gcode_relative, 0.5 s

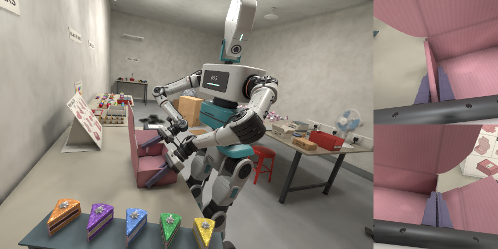R 452 -135 808, 88 -6 -47, -7 -100 0, 2. L 498 125 761, 73 -7 -68, -18 -98 -10, 12. Base. Camera 713 723 1236, -50 -82 -29, -87 48 13

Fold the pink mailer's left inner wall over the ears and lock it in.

T1 G91 G1 X2.5 Y-3.7 Z2.1 A0.1 B-0.6 C-0.9 S0.0
T2 G91 G1 X0.0 Y0.0 Z0.0 A0.0 B0.0 C0.0 S10.3
